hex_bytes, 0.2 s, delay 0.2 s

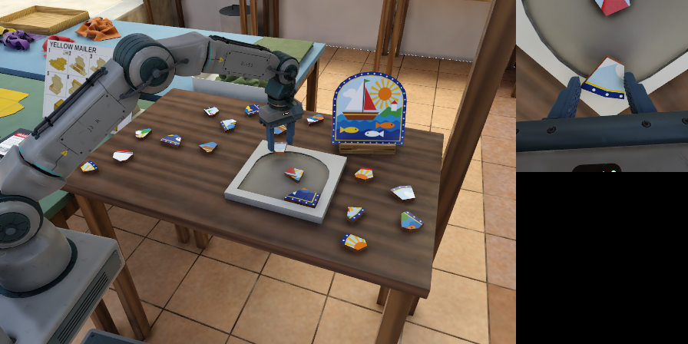R 42 625 924, -1 100 0, -86 -1 -51, 52. Base. Camera 690, -2 62 79, 100 3 0

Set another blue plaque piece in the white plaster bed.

8027F880880A7F08129EC800800800
